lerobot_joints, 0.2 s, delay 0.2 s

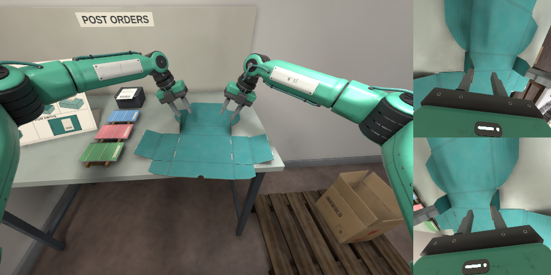R joints 95 26 -89 72 -72 77 -133, 716 -75 93, 2 39 -92, -4 -92 -39, 43. L joints 105 26 -108 69 126 -71 33, 724 108 93, -1 -40 -92, -5 -92 40, 43. Torso joints 517. Base. Head 1 41. Camera 138 2 466, 75 1 -66, 2 -100 0
{"right_j1.pos": 95.0, "right_j2.pos": 26.0, "right_j3.pos": -89.4, "right_j4.pos": 71.8, "right_j5.pos": -71.5, "right_j6.pos": 76.6, "right_j7.pos": -132.8, "right_grip.pos": 39, "left_j1.pos": 104.8, "left_j2.pos": 26.4, "left_j3.pos": -107.9, "left_j4.pos": 68.7, "left_j5.pos": 125.9, "left_j6.pos": -70.8, "left_j7.pos": 32.5, "left_grip.pos": 39, "t1.pos": 517.0, "forward.pos": 0.0, "left.pos": 0.0, "turn_left.pos": 0.0, "pan.pos": 1.1, "tilt.pos": 41.1}

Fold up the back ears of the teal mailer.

{"right_j1.pos": 90.1, "right_j2.pos": 24.4, "right_j3.pos": -87.7, "right_j4.pos": 72.0, "right_j5.pos": -71.3, "right_j6.pos": 69.7, "right_j7.pos": -133.0, "right_grip.pos": 40, "left_j1.pos": 99.8, "left_j2.pos": 25.5, "left_j3.pos": -105.5, "left_j4.pos": 69.4, "left_j5.pos": 127.7, "left_j6.pos": -64.9, "left_j7.pos": 32.0, "left_grip.pos": 40, "t1.pos": 516.0, "forward.pos": 0.0, "left.pos": 0.0, "turn_left.pos": 0.0, "pan.pos": 1.2, "tilt.pos": 41.1}
